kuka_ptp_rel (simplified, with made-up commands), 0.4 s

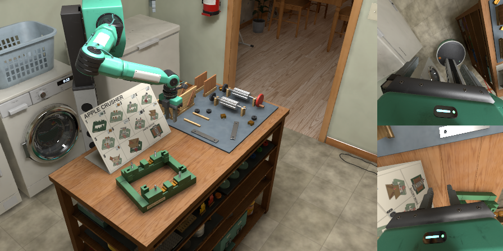R joints 69 107 -95 121 -101 67 -23, 306 -578 154, -1 -5 -100, 64 -76 4, 37. L joints 108 68 -79 137 -64 104 -108, 352 279 429, -1 0 -100, 0 -100 0, 110. Torso joints 795. Base. Camera 69 -2018 1138, 18 80 -58, 98 -22 0

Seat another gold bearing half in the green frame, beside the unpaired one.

R: PTP_REL {A1 -0.65, A2 -13.99, A3 4.48, A4 3.41, A5 -4.10, A6 7.96, A7 11.28}
L: PTP_REL {A1 0.04, A2 0.04, A3 0.03, A4 0.08, A5 0.06, A6 0.00, A7 0.05}
